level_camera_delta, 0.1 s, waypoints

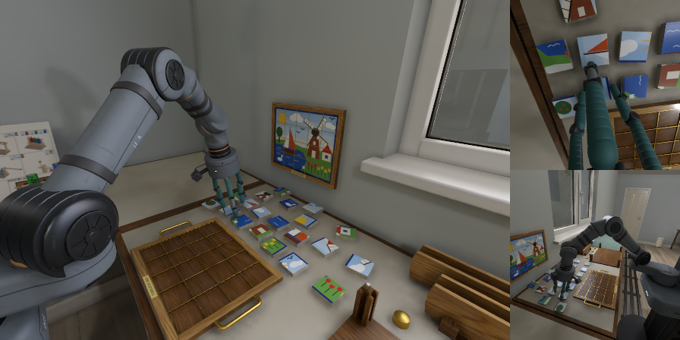R -76 409 710, 15 98 15, 95 -10 -31, 61. Base. Camera 431, 0 37 93, 100 1 0

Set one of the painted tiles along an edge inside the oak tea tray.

R500480498500500500496 B500500500
